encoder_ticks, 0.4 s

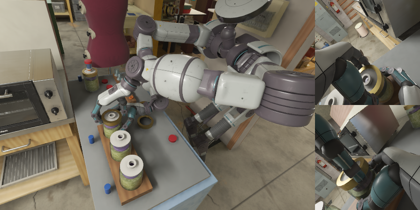R joints 128 2 -123 103 -163 86 21, 776 227 83, 70 62 -34, 66 -75 0, 79, tips 21 8 153, 34 108 155, 9 107 154. L joints 147 50 -120 110 66 -62 74, 781 232 147, 0 2 -100, -99 -13 0, 78, tips 22 -8 153, 34 -106 155, 9 -106 155. Torso joints 396. Camera 783 772 673, -27 -71 -64, -96 27 11
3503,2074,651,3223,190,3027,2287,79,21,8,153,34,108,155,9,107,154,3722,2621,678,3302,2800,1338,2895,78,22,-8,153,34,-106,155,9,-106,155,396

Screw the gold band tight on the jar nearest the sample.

3504,2075,651,3225,190,3026,2287,64,23,36,150,33,93,154,9,95,152,3706,2678,690,3254,3002,1541,2380,64,24,-43,149,33,-87,153,9,-91,152,395
